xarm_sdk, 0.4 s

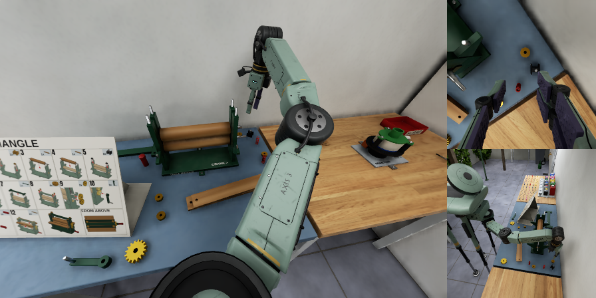R 830 -247 185, 5 9 -99, 79 -61 -2, 44. Base. Camera 237 -15 515, 72 -13 -68, -18 -98 0
arm.set_servo_cartesian([829.6, -247.2, 184.7, -178.8, -5.7, 52.2])
arm.set_gripper_position(315)
base.move(0.0, 0.0, 0.0)

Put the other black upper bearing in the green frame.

arm.set_servo_cartesian([849.6, -272.5, 106.7, -180.0, -7.3, 61.7])
base.move(0.0, -0.2, 0.0)
